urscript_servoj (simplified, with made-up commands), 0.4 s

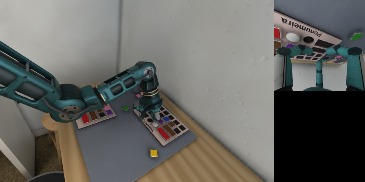R joints 0 30 82 -21 -95 -89, 610 12 45, 30 32 -90, -7 95 32, 39, tips 0 -28 137, 24 14 137, -24 14 136. Torso joints 654. Base. Camera 283 -324 476, 47 66 -58, 86 -50 12
servoj([-0.0085, 0.5215, 1.4291, -0.3729, -1.6507, -1.5599])
rq_move(187)
set_thumb([0.000, -0.028, 0.137])
set_index([0.024, 0.014, 0.137])
set_middle([-0.024, 0.014, 0.136])
set_torso([0.654])
set_base([0.000, 0.000, 0.0000])

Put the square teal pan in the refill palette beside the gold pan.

servoj([-0.0426, 0.4784, 1.5147, -0.2606, -1.7560, -1.2400])
set_thumb([0.000, -0.029, 0.137])
set_index([0.025, 0.014, 0.137])
set_middle([-0.024, 0.014, 0.137])
set_base([0.000, 0.000, 0.0001])
